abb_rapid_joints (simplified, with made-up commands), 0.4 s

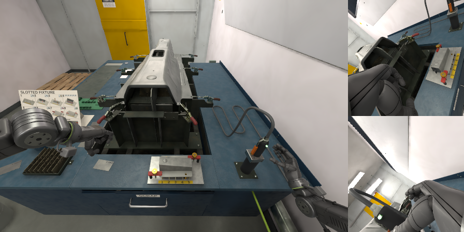R joints 10 71 -57 76 69 65 100, 476 -447 977, 63 73 26, 74 -67 10, 75, tips 13 -5 105, 18 83 106, 3 83 105, -10 85 102, -24 84 88. L joints 120 83 -120 133 79 -54 24, 422 251 1088, -1 0 -100, -87 50 1, 18, tips 14 -18 91, 14 -61 91, 5 -36 62, -8 -34 55, -18 -33 50. Torso joints 795. Base. Head 0 40. Camera 137 -1 1475, 76 0 -65, 0 -100 0
T_ROB_R: MoveAbsJ [9.7,70.6,-57.3,75.7,68.9,64.6,99.9], v10, fine, tool0;
T_ROB_R: g_MoveTo 75.5;
T_ROB_R: Set_thumb [12.7,-4.7,104.6];
T_ROB_R: Set_index [17.6,83.5,105.5];
T_ROB_R: Set_middle [3.2,83.3,105.4];
T_ROB_R: Set_ring [-10.2,84.6,102.5];
T_ROB_R: Set_little [-23.7,83.8,88.0];
T_ROB_L: MoveAbsJ [120.5,83.0,-119.8,133.2,79.0,-53.7,24.3], v10, fine, tool0;
T_ROB_L: g_MoveTo 18.2;
T_ROB_L: Set_thumb [14.3,-18.0,90.5];
T_ROB_L: Set_index [14.1,-61.2,91.3];
T_ROB_L: Set_middle [5.4,-36.5,62.3];
T_ROB_L: Set_ring [-8.4,-33.7,55.3];
T_ROB_L: Set_little [-18.2,-33.0,49.9];
Set_torso [795.1];
Set_base [0.0,0.0,0.0];
Set_head [0.0,40.1];

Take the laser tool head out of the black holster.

T_ROB_R: MoveAbsJ [17.8,68.8,-60.2,71.6,54.5,62.0,110.4], v100, fine, tool0;
T_ROB_R: g_MoveTo 75.9;
T_ROB_R: Set_thumb [12.9,-5.0,104.5];
T_ROB_R: Set_index [17.5,83.7,105.5];
T_ROB_R: Set_ring [-10.2,84.4,102.5];
T_ROB_L: g_MoveTo 18.3;
T_ROB_L: Set_thumb [14.5,-17.7,90.0];
T_ROB_L: Set_index [14.0,-61.5,91.6];
T_ROB_L: Set_middle [5.4,-36.7,62.1];
T_ROB_L: Set_little [-17.9,-33.1,49.2];
Set_base [0.0,0.1,0.0];
Set_head [0.1,40.1];
